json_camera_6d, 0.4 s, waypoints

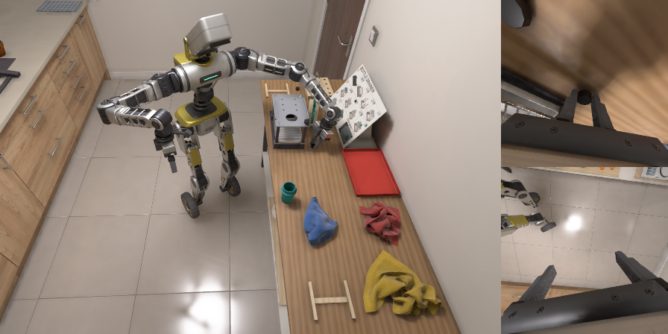R -321 -31 1278, -3 65 76, 37 71 -60, 110. L 344 -120 1719, -34 72 61, 44 69 -58, 26. Base. Camera 1238, 3 -65 -76
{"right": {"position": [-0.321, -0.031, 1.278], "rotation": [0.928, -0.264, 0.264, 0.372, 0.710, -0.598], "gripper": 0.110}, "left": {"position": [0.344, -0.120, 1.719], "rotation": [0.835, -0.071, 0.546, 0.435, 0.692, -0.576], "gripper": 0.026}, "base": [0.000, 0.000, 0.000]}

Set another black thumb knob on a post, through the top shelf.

{"right": {"position": [-0.321, -0.031, 1.278], "rotation": [0.928, -0.264, 0.264, 0.372, 0.710, -0.598], "gripper": 0.110}, "left": {"position": [0.344, -0.221, 1.603], "rotation": [0.836, -0.071, 0.545, 0.435, 0.692, -0.577], "gripper": 0.016}, "base": [0.000, 0.000, 0.000]}
